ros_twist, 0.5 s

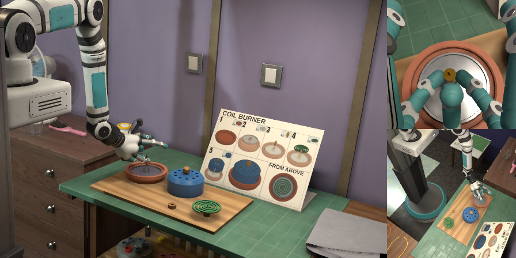R 697 1 91, 75 -31 -59, -67 -32 -68, 67, tips 0 -90 147, 86 -28 147, 8 10 148, 13 -17 93, -15 -6 149. Camera -657 -825 693, 87 41 -29, 44 -89 7

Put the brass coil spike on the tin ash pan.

twist: {linear: {x: -0.003, y: -0.004, z: -0.018}, angular: {x: 0.07, y: -0.06, z: 0.00}}
gripper: {position: 0.052}
thumb: {thumb_x: 0.000, thumb_y: 0.000, thumb_z: 0.000}
index: {index_x: 0.000, index_y: 0.000, index_z: 0.000}
middle: {middle_x: 0.000, middle_y: 0.000, middle_z: 0.000}
ring: {ring_x: 0.000, ring_y: 0.000, ring_z: 0.000}
little: {little_x: 0.000, little_y: 0.000, little_z: 0.000}
